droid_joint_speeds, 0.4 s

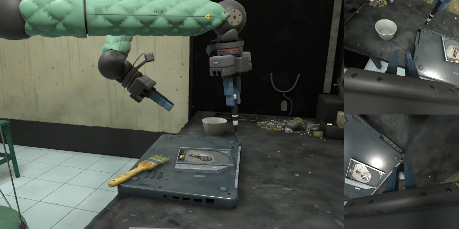R joints 88 4 -85 32 84 -83 63, 1106 -38 137, 11 4 -99, 57 82 10, 14. L joints 104 21 -124 101 36 -67 -67, 911 22 99, 81 11 -57, 14 -99 0, 16. Torso joints 537. Camera 1162 -846 292, -26 94 -24, 96 27 0

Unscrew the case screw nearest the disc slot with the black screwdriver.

[0.02, -0.03, -0.08, -0.04, 0.04, -0.01, -2.05, 1.00, 0.00, 0.00, 0.00, 0.00, 0.00, 0.00, 0.00, 0.85, 0.000]
